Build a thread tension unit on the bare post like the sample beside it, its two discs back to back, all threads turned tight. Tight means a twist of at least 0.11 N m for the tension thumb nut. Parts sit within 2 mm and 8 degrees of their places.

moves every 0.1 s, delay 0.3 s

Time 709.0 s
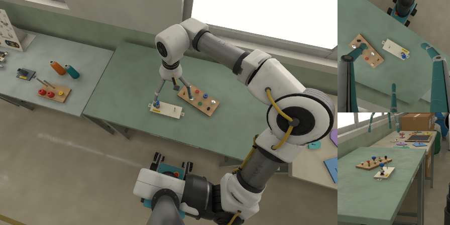C569 R504659339500600500404500527175t500404700i583548700m417548700e570575279

R499499499
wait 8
R498500499
R499503500t500506500i495497500m505497500
R502507502t500512500i490494500m510494500
R508513506500498499500t500512500i490494500m510494500
R515519511500495499500t500511500i491495500m509495500
R523524517500488500500t500511500i490495500m510495500
R529527522500481500500t500511500i490495500m510495500
R534528525500475500500t500511500i491495500m509495500
R536529527501471500500t500511500i491494500m509494500
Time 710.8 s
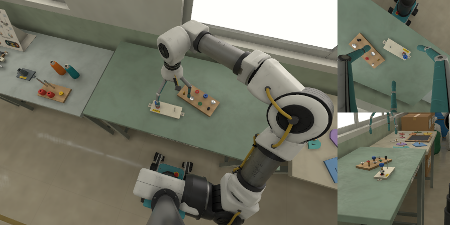C569 R506663341500600500403500525152t500418700i572541700m428541700e571576281

R536529527501469500500t500511500i491494500m509494500
R536529526501467500500t500511500i490494500m510494500
R536529526500467499500t500511500i490494500m510494500
R535529526500467499500t500511500i490494500m510494500
R535530526500467499500t500511500i490494500m510494500
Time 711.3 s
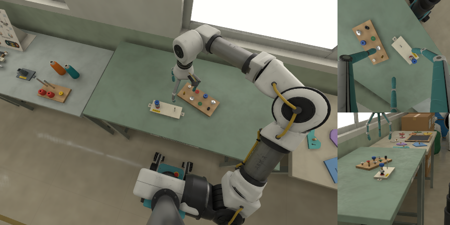C569 R519673350500600500400500495117t500436700i557533700m443533700e581585288

R535532525501467499500t500512498i490494500m510494500
R534534524501467499500t500512488i490494491m510494491
R533536524501468500500t500512478i489494481m511494481e517531513
R531540523500471500500t500512471i490494471m510494471
R528542521500475500500t500511480i491495477m509495477
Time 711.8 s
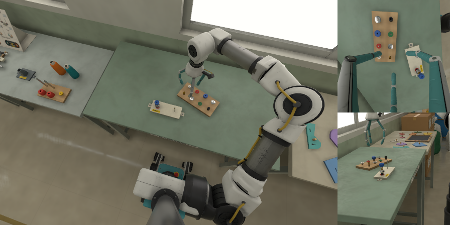C569 R533685361500600500412500452081t500454699i541523700m459524700e590597294

R523542516500481499500t500507492i494497490m506497490
R517539512501488499500t500505497i493496498m507496498
R510532507501493499500t500502499i501501498m499501498
R504524504i500500497m500500497
R501516501i500500498m500500498
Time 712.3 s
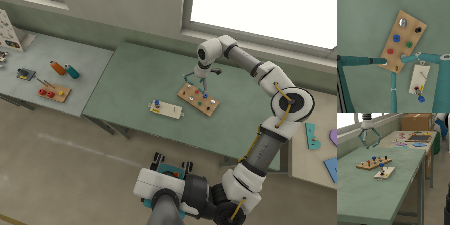C569 R544701370500600499435499424042t500473668i524514669m476514669e595609299

R500509500
hold
hold
R499500499
hold
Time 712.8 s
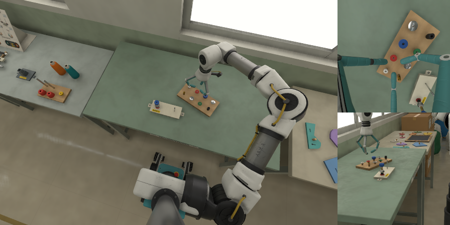C569 R547710372500600500440500420037t500475667i522513667m478513667e596614301

hold
hold
R498499499
R497498498
hold
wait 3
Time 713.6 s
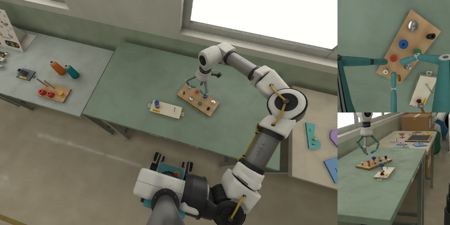C569 R547711372500600500440500420036t500475667i521512667m479512667e597614301

R499502500
R499506501
R499512501
R499517500
R499520499e505520506
R499522499e507522505
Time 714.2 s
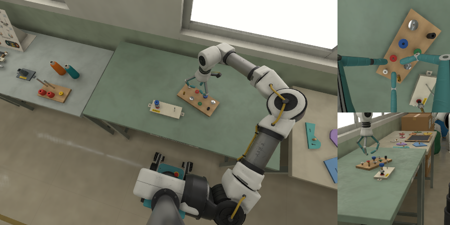C569 R547712372500600500440500420036t500475667i521512667m479512667e597615301

R499521499
R499519500
R499515499
R499512499
R499508499
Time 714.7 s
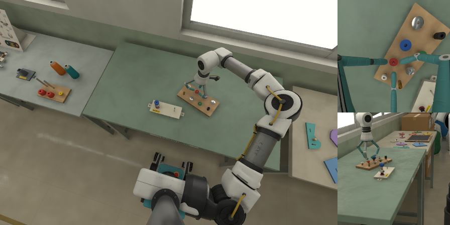C569 R547720372500600500440500420036t500475667i521512667m479512667e598620303

R499505499
hold
hold
Rt500503500i498499500m502499500
Rt500508500i493496500m507496500
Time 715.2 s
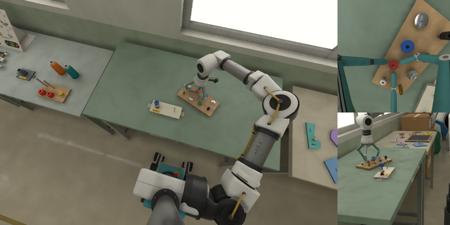C569 R547724372500600500440500420036t500475667i521512667m479512667e598623303

Rt500508500
Rt500502499i496498499m503498499
Rt500501500i499499500m501499500
Rt500502499i498499499m502499499
Rt500505498i495497498m505497498
hold
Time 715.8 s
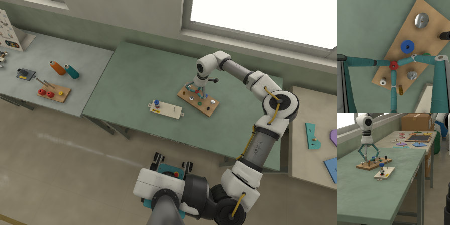C569 R547724372500600500440500420022t500483667i515509667m485509667e598623304

Rt500503499
Rt500503499i496498498m505498498
Ri495497498m505497498
Rt500504498i494497497m506497497
Rt500505498i493496497m507496497
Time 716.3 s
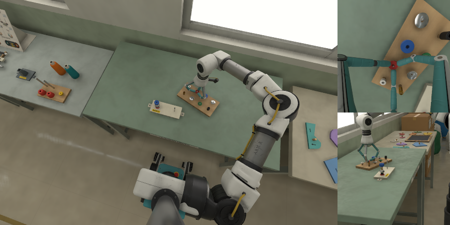C569 R547724372500600500440500420019t500485666i514508666m486508666e598623304

hold
hold
R498494499
R497488498
R491479492
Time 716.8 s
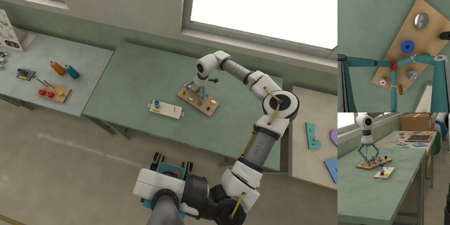C569 R547724372500600500440500420019t500485666i514508667m486508666e598623304

R482473484500499500500
R470471474500497500500
R460473465500495500500
R453477459499494500500
R450481455499493500500e488479497
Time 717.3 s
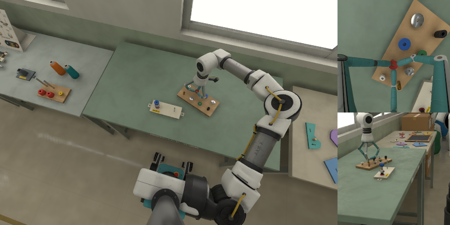C569 R545719370500600500440500420019t500485666i514508667m486508667e598620302

R448485454499492500500e484480499
R448488453500492500500
R450491455500492500500
R454494458499493500500
R462498466499494501500
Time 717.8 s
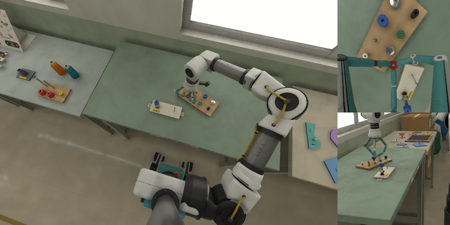C569 R529711356500600500446500416019t500485666i514508667m486508667e594612301

R472501474
R483503484
R491503491
hold
Rm507495496
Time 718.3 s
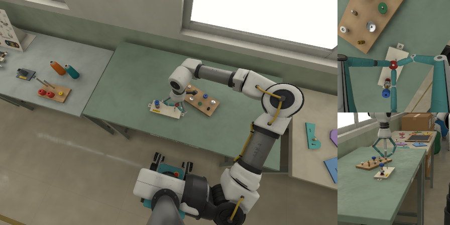C569 R513709341500600500454500411019t500485666i514508667m486508667e587607302

hold
hold
hold
hold
hold
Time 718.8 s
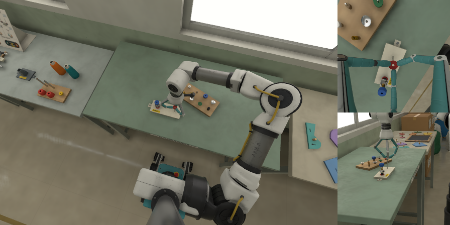C569 R511710339500600500455499411019t500485666i514508667m486508667e587607302

R498502500
R498504501
R498505501501499499500
R498505500501497499500
R499504499501490500500
R499504499500484500500
R499502499500479500500
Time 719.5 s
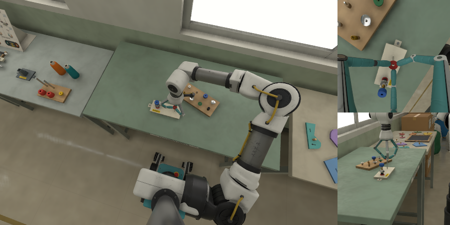C569 R511712339500600500455500411019t500485666i514508667m486508667e586607303

R499501500500477500500
R499500499500475500500
R499500499500476500500
R499500499500482500500
hold
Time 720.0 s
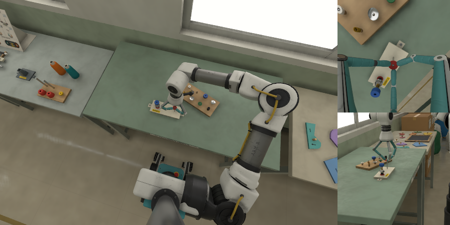C569 R511713339500600500476500403019t500485666i514508667m486508667e587610304

R499499499
hold
hold
hold
R499503499
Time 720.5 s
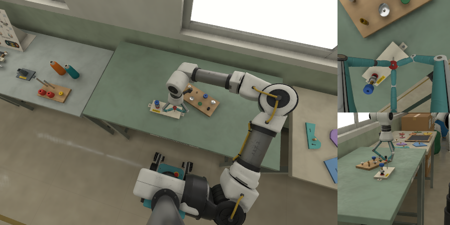C569 R511713339500600500495500400019t500485666i514508667m486508667e588612304

R499508499
R499516499e498506504
R499521500
R499525500
R498526499
R498523499
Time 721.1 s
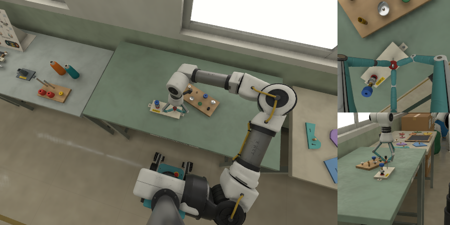C569 R511716339500600500495500400019t500485666i514508667m486508667e588613305

R499519499
R499512499
Ri495498497m505496497
R499503499t500501499i498499499m502499499
Rt500499500i501500500m499500500
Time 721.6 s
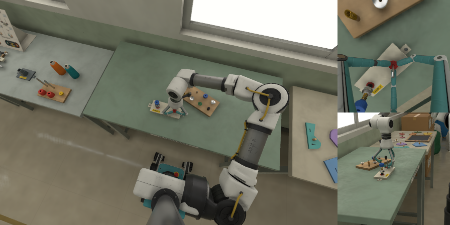C569 R511725339500600500495500400019t500485666i514508667m486508667e587617307

Rt500498500i501501500m499501500
Rt500497500i502501500m498501500
Rt500494500i505503500m495503500
Rt500493501i506504501m494503501
hold
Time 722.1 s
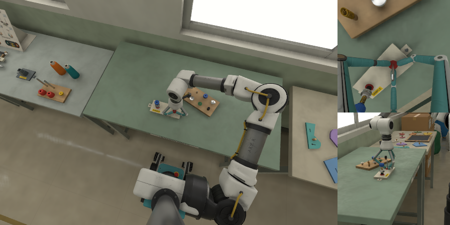C569 R511727339500600500495500400021t500484666i514508667m485508667e587618308

hold
Rm499501500
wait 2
R499492500
R499484500
R499470500
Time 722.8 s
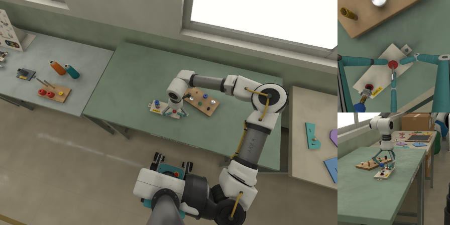C569 R511727339500600500495500400035t500476667i521512668m479512668e587618308

R502459499t500502500i498498500m503499500
R512455500500499499500t500501500i498499499m502499499
R525457500500497499500t500504499i495497498m505497498
R542467502500493500500t500500501i499500500m500499500e537490474
R556479502500490500500t500502499i497498499m503498499
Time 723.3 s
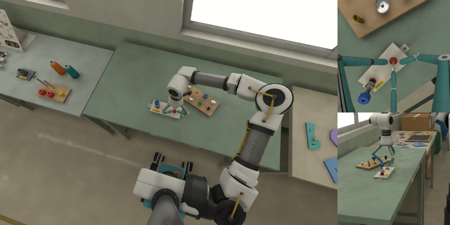C569 R512718339500600500495500400033t500477667i520511668m480512668e588615306

R566491503500487500500t500501501i500500501m500500501
R570501503500486500500t500502499i498499499m502499499
R570508503500485499500t500505498i495497498m505498498
R569513503500484499500t500500501i501500501m500500501
R566516503500485499500t500499501e540519470
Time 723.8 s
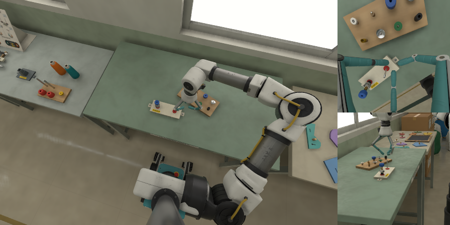C569 R530708340500600500506501400027t500480667i516510667m483510667e601611297

R560518502500486499500
R548517502500490499500
R534515501500493499500
R520511501
R509507500
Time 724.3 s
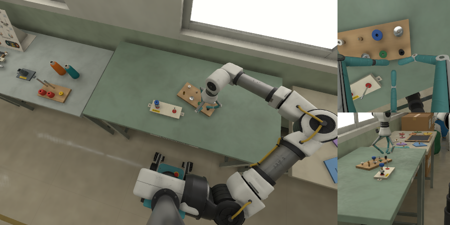C569 R555714342500600500525500403026t500480667i517509668m483509667e618618285

hold
hold
R499500499
hold
hold
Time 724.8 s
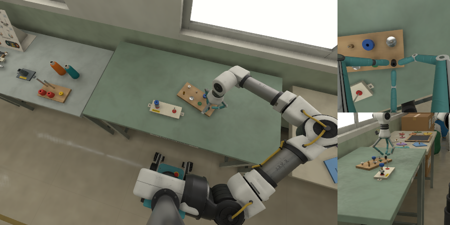C569 R562718343500600500530500404027t500480667i517510668m483510668e622622281

R499503499
R498507499
R498512499
R498513499
R499511500
R499507500
hold
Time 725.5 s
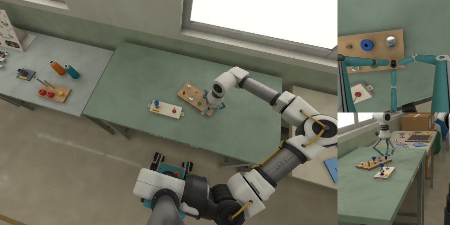C569 R562720342500600500530500404027t500480667i517510668m483510668e622623282

hold
hold
Rt500503500i497499500m503499500
Rt500508500i492496500m504498500
Rt500510500i495498500m504498500
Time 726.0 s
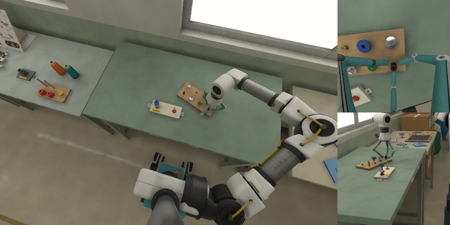C569 R562723343500600500529500404027t500480667i517510668m483510668e622624283

Rt500505500i496497500m504497500
Rt500499500i500499500m501499500
Rt500501498i496498498m503498498
Rt500505496i494497496m505497496
Rt500507497i493497496m506497496
hold
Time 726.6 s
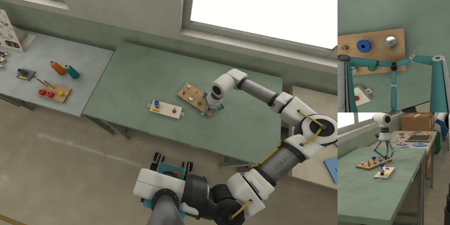C569 R562723343500600500530500404014t500487668i512506668m487508668e622624283

Rt500505498m506496497
Ri494496497
hold
hold
R498493499m506495496
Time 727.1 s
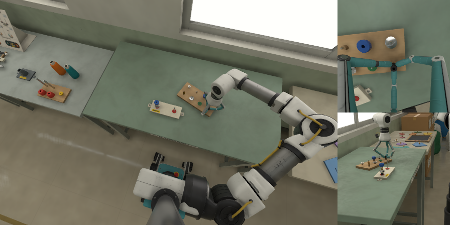C569 R562723343500600500530500404012t500489666i510506667m488508667e622624283

R496486499
R486478499500501500500
R473473498500503500500e488485507
R457473498500507500500e477480516
R444475497499511500500
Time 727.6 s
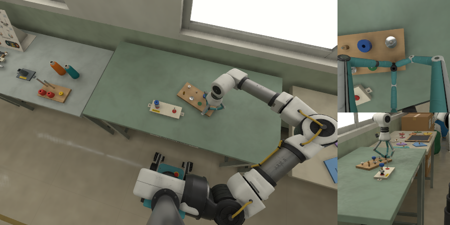C569 R562722342500600500530500404012t500489666i510506667m488507667e622624282

R435479496500515500500
R431482496500517500500
R428486496500518500500
R429489496500519500500
R431492496500518501500e452487527
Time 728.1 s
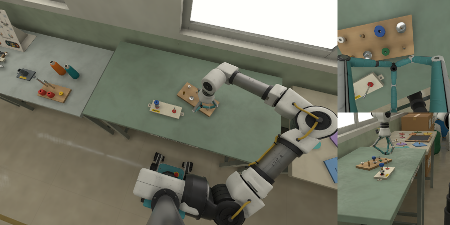C569 R547713342500600500520500402012t500489666i510506667m488507667e613616289

R436495496500517501500
R448498496500513501500
R461502497500509501500
R476503498
R488503498
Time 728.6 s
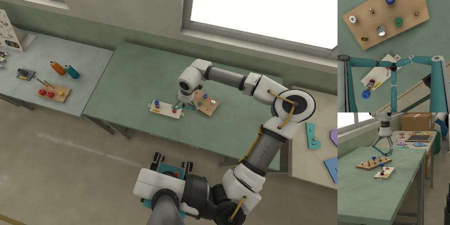C569 R521709340500600500496500400012t500489666i510506667m488507667e595610300

R495502499
hold
hold
hold
hold
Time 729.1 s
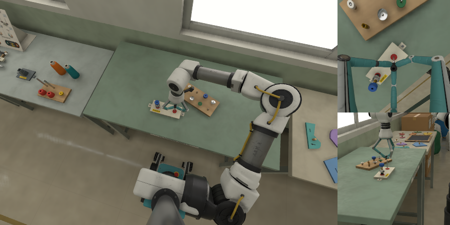C569 R512710340500600500488500401012t500489666i510506667m488507667e589610303

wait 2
R499501499500500499500
R499503499
R499504499500499499500
R499504499500497500500
R499504499500491500500
R498504499500485500500
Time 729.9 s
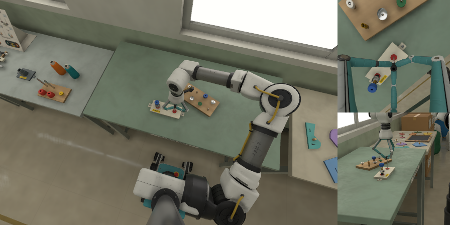C569 R512711340500600500489500401012t500489666i510506667m488507667e588610304

R498503499500479500500
R498502500500476500500
R499501500500475500500
R499500500501476500500
R499499499501483500500
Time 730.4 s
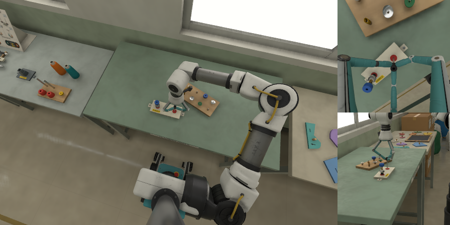C569 R512713340500600500505500400012t500489666i510506667m488507667e588612304

hold
R499499499
R499500499500498499500
hold
hold
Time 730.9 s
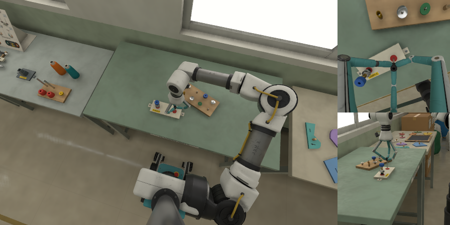C569 R512713340500600500529500404012t500489666i510506667m488507667e590615305

R498503500500500500500
R499508500
R499514500
R499520499
R499523499e498510505
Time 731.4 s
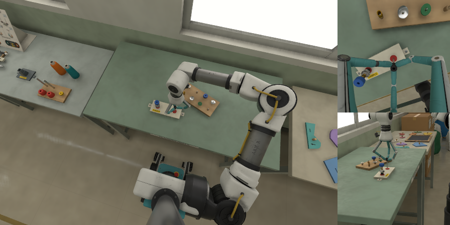C569 R512713340500600500530500405012t500489666i510506667m488507667e589615305

R499524499
R499522499
R498518499
R499512499
R499507499t500504498i496498499m505496497
